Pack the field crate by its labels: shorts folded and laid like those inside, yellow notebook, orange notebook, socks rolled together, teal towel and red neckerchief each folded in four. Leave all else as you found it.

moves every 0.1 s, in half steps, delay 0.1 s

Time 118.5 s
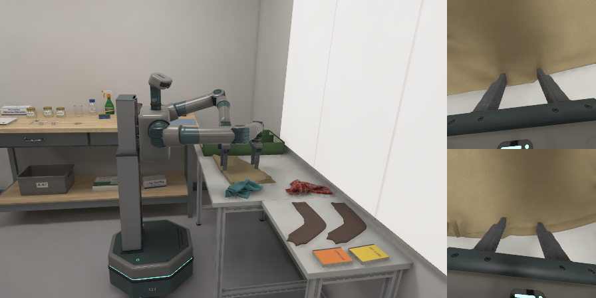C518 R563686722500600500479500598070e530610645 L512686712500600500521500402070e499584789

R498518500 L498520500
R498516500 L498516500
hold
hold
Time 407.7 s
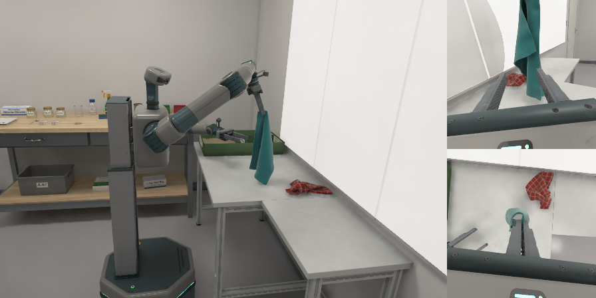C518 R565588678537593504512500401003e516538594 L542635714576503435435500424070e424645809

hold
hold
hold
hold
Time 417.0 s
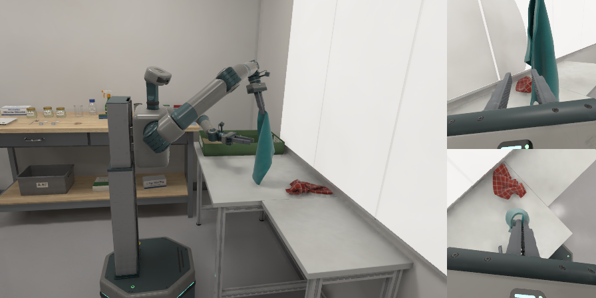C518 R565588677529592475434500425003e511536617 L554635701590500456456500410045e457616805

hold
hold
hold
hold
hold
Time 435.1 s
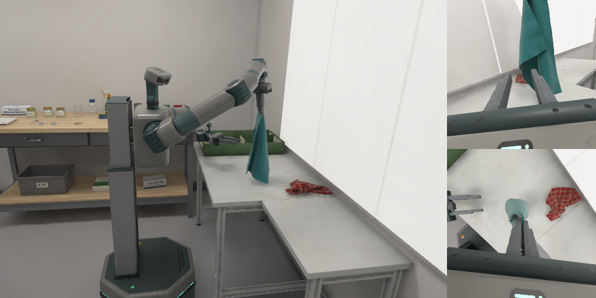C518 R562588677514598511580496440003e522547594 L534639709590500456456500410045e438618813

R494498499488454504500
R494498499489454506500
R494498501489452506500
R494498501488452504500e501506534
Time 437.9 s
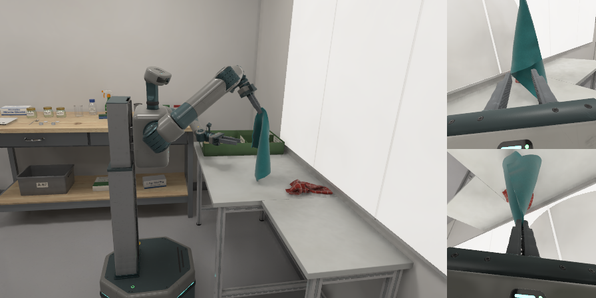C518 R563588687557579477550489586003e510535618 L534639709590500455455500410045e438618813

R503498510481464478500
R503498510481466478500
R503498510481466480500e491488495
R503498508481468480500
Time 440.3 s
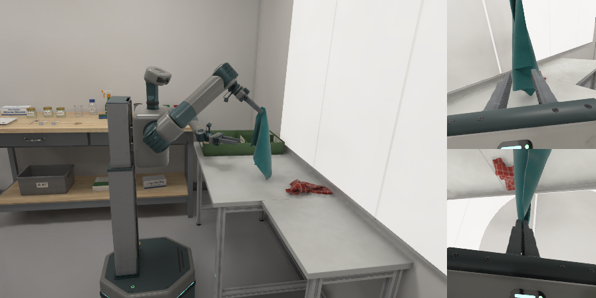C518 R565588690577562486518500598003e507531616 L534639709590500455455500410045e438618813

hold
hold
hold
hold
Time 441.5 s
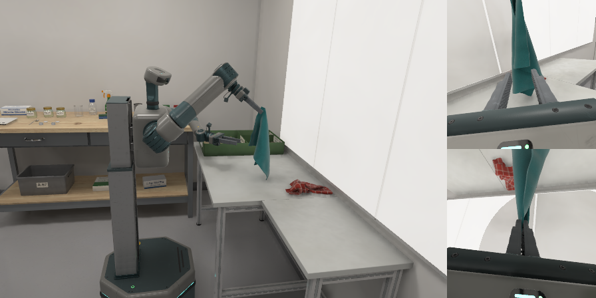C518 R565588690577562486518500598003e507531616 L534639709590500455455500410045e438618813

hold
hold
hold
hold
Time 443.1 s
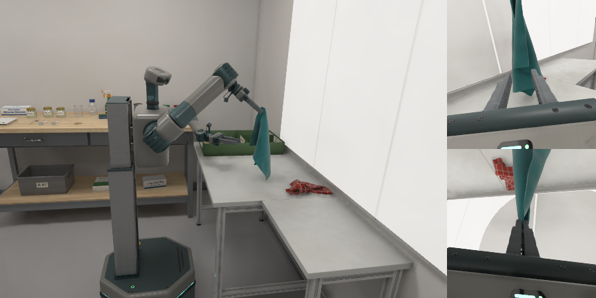C518 R565588690577562486518500598003e507531616 L534639709590500455455500410045e438618813

hold
hold
hold
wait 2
R500498488500508500500
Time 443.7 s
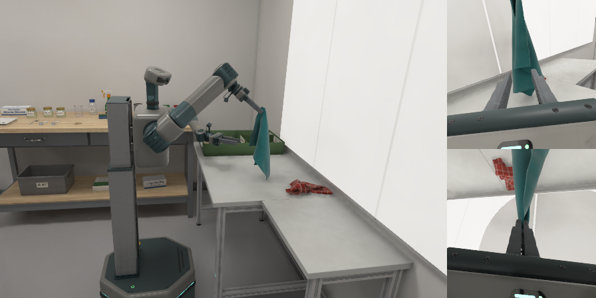C518 R565588690577562486518500598003e507531616 L534639709590500455455500410045e438618813

R501500480500518500500
R502500473500526500500
R502500471500530500500
R502500471500532500500
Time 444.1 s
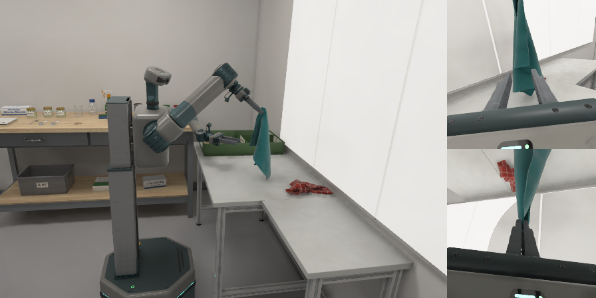C518 R565588687576562478528500596003e507532617 L534639709590500456456500410045e438618813

R502500469500532502500
R502500469500532502500
R502500469500532500500
R500500472500532500500e487502534
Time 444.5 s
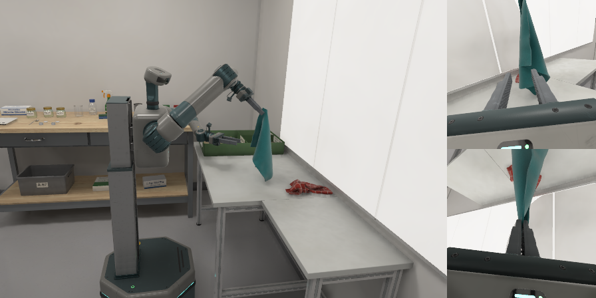C518 R566588683570563465545500590003e507533622 L534639709590500456456500410045e438618813

R502498471500532500500e479496537
R500498472502532500500e481496535
R502498469502532500500e492506531
R502498469502532500500e500516528
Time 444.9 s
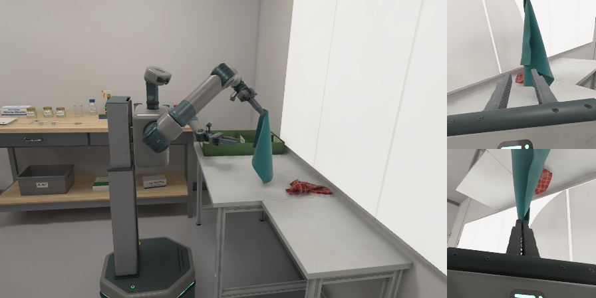C518 R566589679562563453560500580003e504533627 L534639709590500456456500410045e438618813

R502500469500532502500e506522527
R502500471500532502500e508526527
R502500471500530500500e508524527
R502500471500530500500e508524525
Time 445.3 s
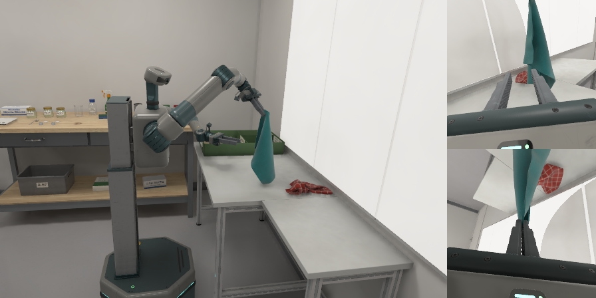C518 R567589674551564442575500566003e505536632 L534639709590500456456500410045e438618813

R502498471500530500500
R501498478500522500500
hold
hold
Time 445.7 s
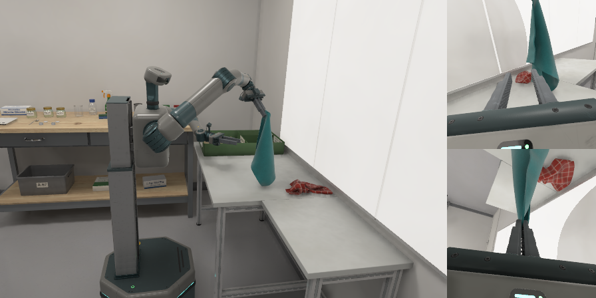C518 R568589670543564436583500556003e506538634 L534639709590500456456500410045e438618813

hold
hold
hold
hold
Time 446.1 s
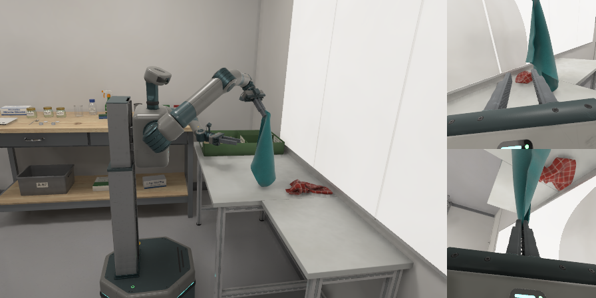C518 R568589670543564436583500556003e506538634 L534639709590500455455500410045e438618813

hold
hold
hold
hold
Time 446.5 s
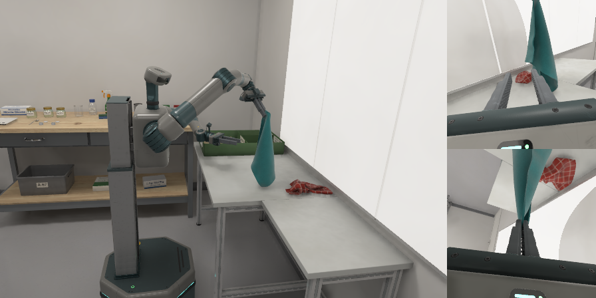C518 R568589670543564436583500556003e506538634 L534639709590500455455500410045e438618813

hold
hold
hold
hold
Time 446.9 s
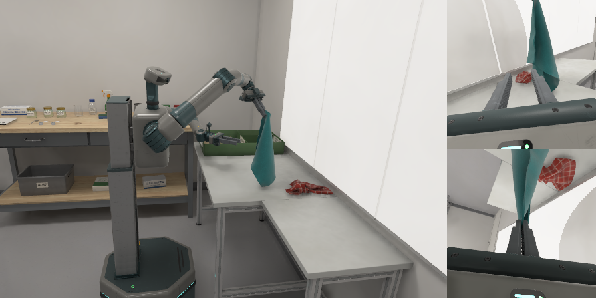C518 R568589670543564436583500556003e506538634 L534639709590500455455500410045e438618813

hold
hold
hold
hold
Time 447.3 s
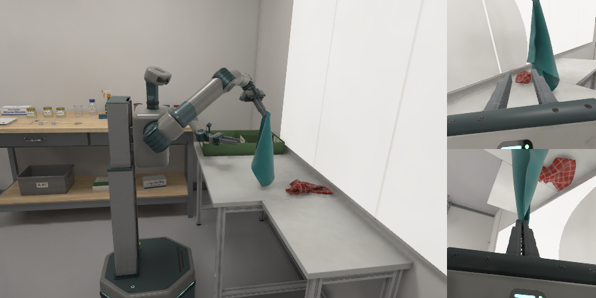C518 R568589670543564436583500556003e506538634 L534639709590500456456500410045e438618813

hold
hold
hold
hold
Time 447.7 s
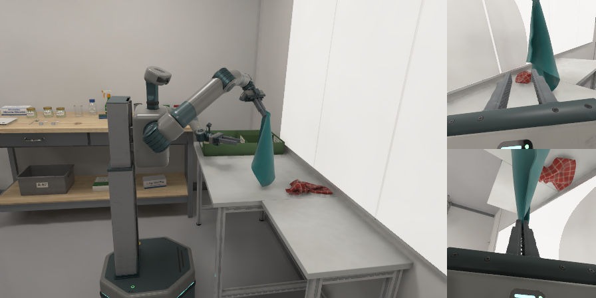C518 R568589670543564436583500556003e506538634 L534639709590500455455500410045e438618813

hold
hold
hold
hold
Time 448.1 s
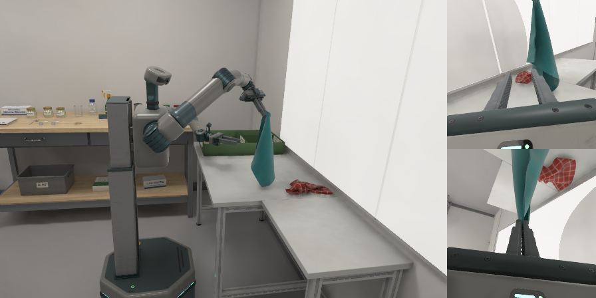C518 R568589670543564436583500556003e506538634 L534639709590500455455500410045e438618813

hold
hold
hold
hold
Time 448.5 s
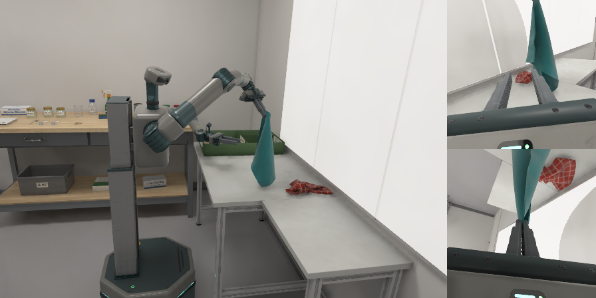C518 R568589670543564436583500556003e506538634 L534639709590500455455500410045e438618813

hold
hold
hold
hold
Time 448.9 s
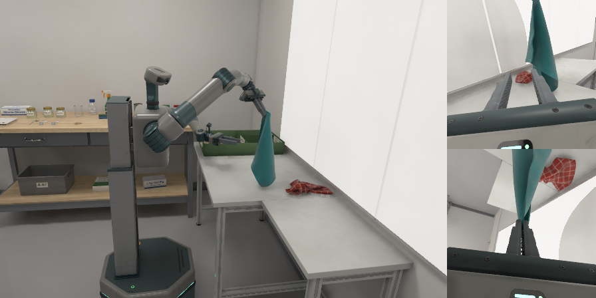C518 R568589670543564436583500556003e506538634 L534639709590500455455500410045e438618813

L501498496500498500500
L509496491
L516496482498496500500e538502487
L527494474496494501500e558502480
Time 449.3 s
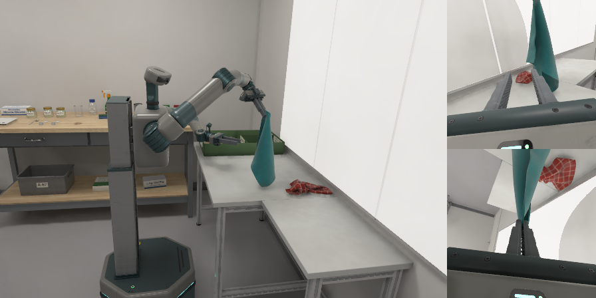C518 R568589670543564436583500556003e506538634 L535639709590500456456500410045e439618812

L534494467494492501500e575500471
L539494462494488501500e590500463
L542494456494488501500e602494451
L541496450496486501500e611494442
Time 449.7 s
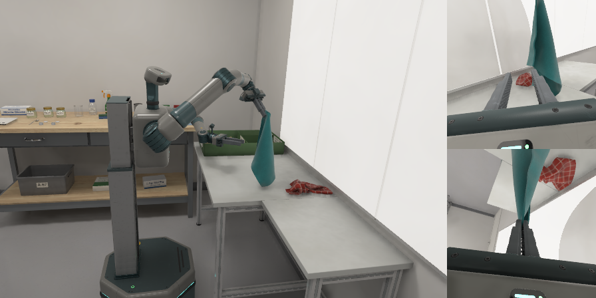C518 R568589670543564436583500556003e506538634 L541638703592499461461496408045e450618808

L539498446498486502500e612488436
L537496444500484502500e613484430
L531498445502484502500e609478426
L527496448504484499500e604474421
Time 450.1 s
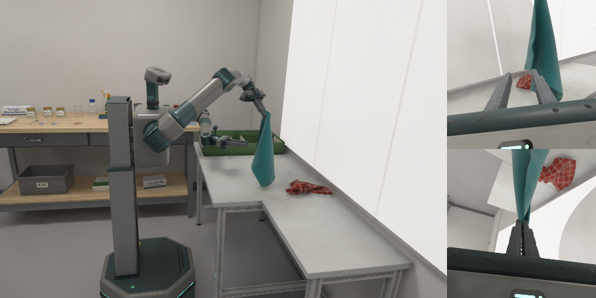C518 R568589670543564436583500556003e506538634 L548638695595499468468495405045e468616798

L522498453506486499500e590476423
L516496457506488499500e575478431
L509496464506490499500e560478441
L504496471506492499500e547482449
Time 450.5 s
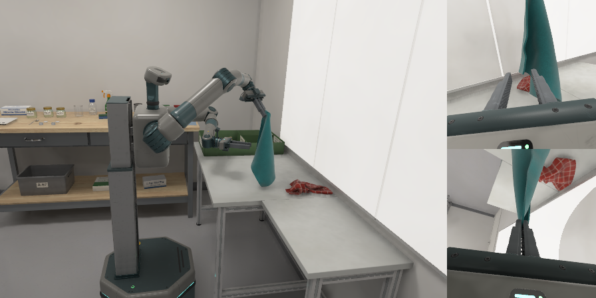C518 R568589670543564436583500556003e506538634 L551638687597500475475498403045e484613785

L503496479e531484465
L502496488502496500500
hold
hold
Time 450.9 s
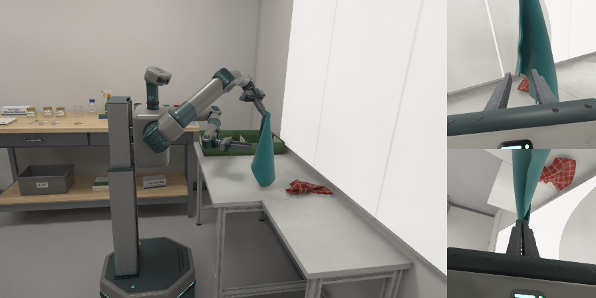C518 R568589670543564436583500556003e506538635 L552638684598500478478500402045e490610779

hold
hold
L513498494
L527498492
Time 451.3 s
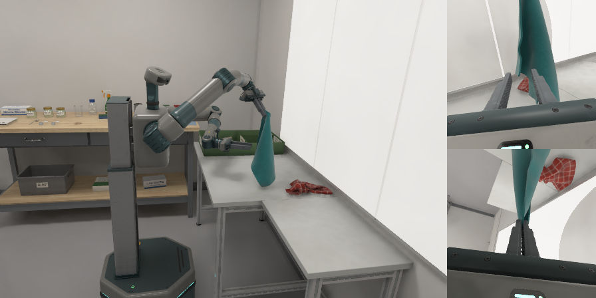C518 R568589670543564436583500556003e506538635 L552638684598500479479500402045e490610778

L541498490502500500500
L545498490e509488491
L545498490e510486488
L545498492e510488486
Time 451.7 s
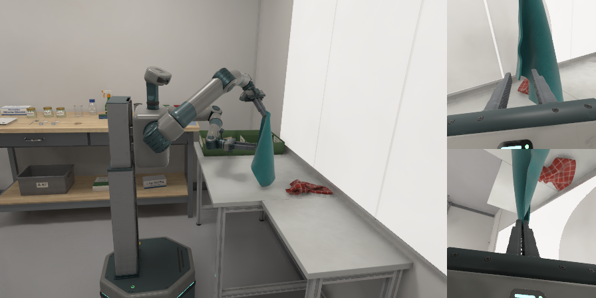C518 R568589670543564436583500556003e506538634 L560638683598500479479500402045e492609776

L545498490e510492486
L543496490e509492491
L529498492
L516498496
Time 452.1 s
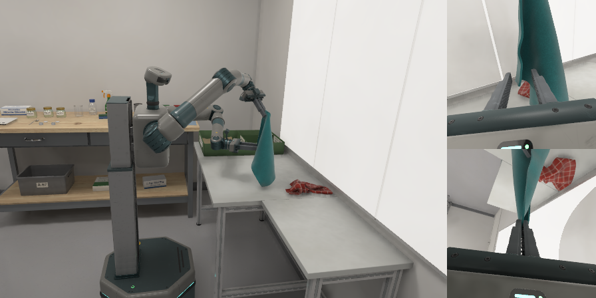C518 R568589670543564436583500556003e506538635 L567638682598500479479500402045e493607775

hold
hold
hold
hold
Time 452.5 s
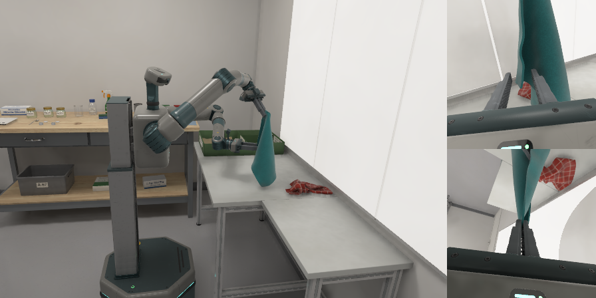C518 R568589670543564436583500556003e506539635 L568638682598500479479500402045e493607774

hold
hold
hold
hold
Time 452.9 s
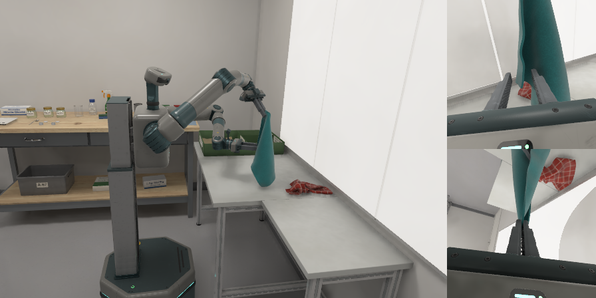C518 R568589670543564436583500556003e506539635 L568638682598500479479500402045e493607774

hold
hold
hold
hold
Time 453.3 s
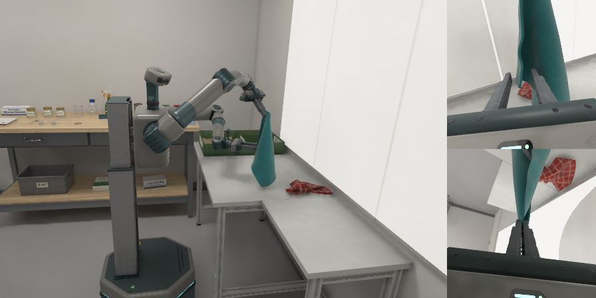C518 R568589670543564436583500556003e506539635 L568638682598500479479500402045e493607774

hold
hold
hold
hold
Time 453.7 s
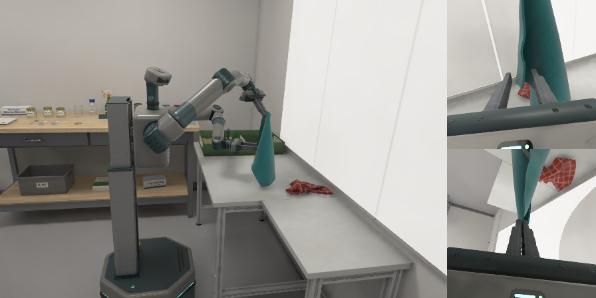C518 R568589670543564436583500556003e506539635 L568638682598500479479500402045e493607774

hold
L497498496500500500460
L497498496500500500460
L498498498500500500460
L498498498
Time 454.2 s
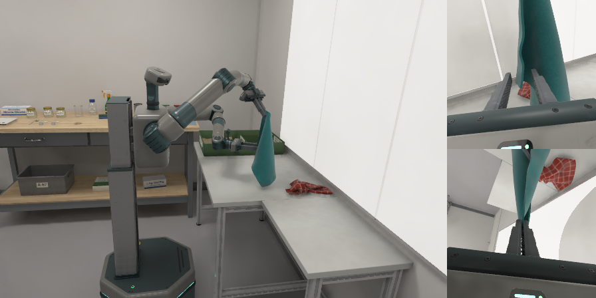C518 R568589670543564436583500556003e506539635 L568638682598500479479500402045e493607774

hold
hold
L498498498500500500485
hold
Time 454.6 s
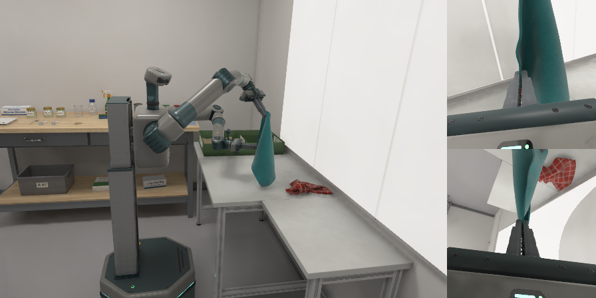C518 R568589670543564436583500556003e506539635 L568638682598500479479500402004e493607774

hold
hold
L499498496
hold
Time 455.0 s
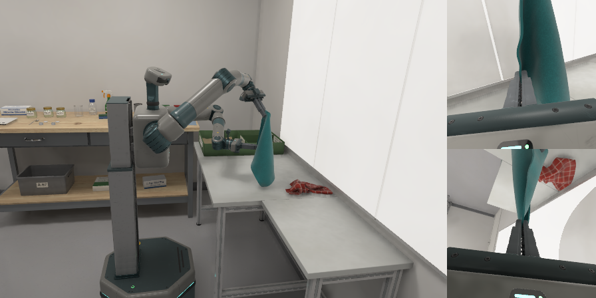C518 R568589670543564436583500556003e506539635 L568638682598500479479500402003e493607774

hold
hold
hold
hold
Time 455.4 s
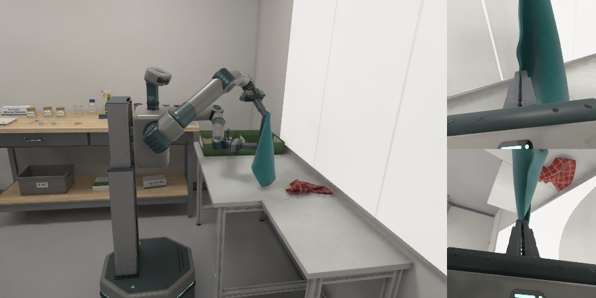C518 R568589670543564436583500556003e506539635 L568638682598500479479500402003e493607774

hold
hold
hold
hold
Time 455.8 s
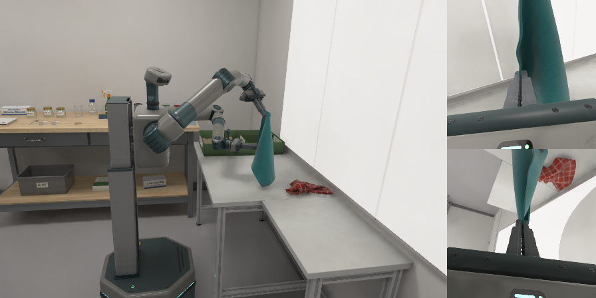C518 R568589670543564436583500556003e506539635 L568638682598500479479500402003e493607774

hold
hold
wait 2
R484496490508504503500e496486488 L483490506509506507500
R471496484517506506500e490468473 L466484515516512514500
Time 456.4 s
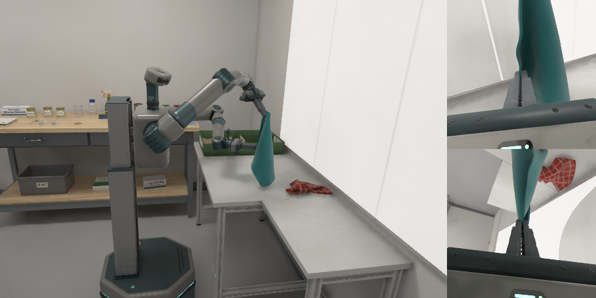C518 R568589670543564436583500556003e506538634 L568638682598500479479500402003e493607775

R462492477523508509500e492462455 L452478521521518519500
R456492476524508511500e497470448 L446478520521520523500
R458494474524508513500 L448476519521522523500
R460498475524508511500e516490439 L450476519521522523500
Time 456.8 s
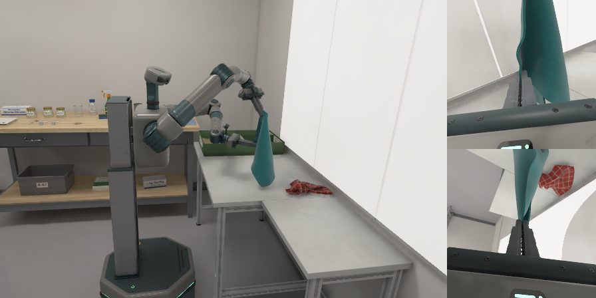C518 R562588667538573443585498553003e504531625 L561635685595513470469508405003e485592784

R460498475524508511500 L450474519521522523500
R458498478524510511500 L448472519521522523500
R458498478524510511500 L446472520523522523500e424388523
R458500478524510511500 L446470520523522523500
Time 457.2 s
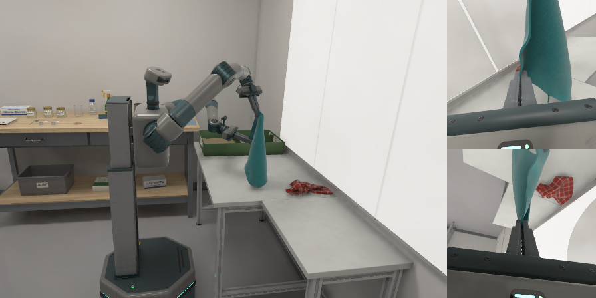C518 R556588664532581451587496549003e505530617 L554631689589527463458514410003e476580789

R458500478524508511500 L448470517523520523500
R459502480524508511500 L450470517521520523500e421390501
R459502480524508511500 L450470515521520523500e422394493
R457502482524508511500 L450468515521522523500e423394483
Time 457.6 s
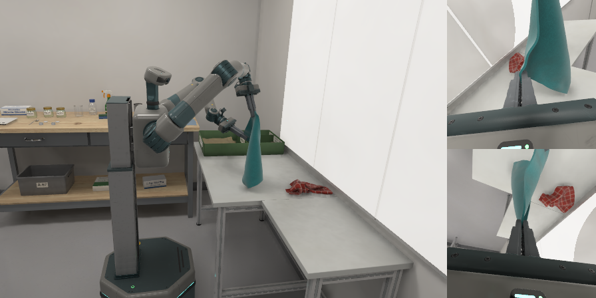C518 R550588661525589461589494544003e506528606 L545627692580543457446519418003e463561792

R457502482524508511500 L447466513524522525500e424382464
R459504482524508511500 L449466513521522523500e427372442
R466504485519506509500 L459470508519518520500e440378432
R474504487515506508500 L469476506514512514500e454394428
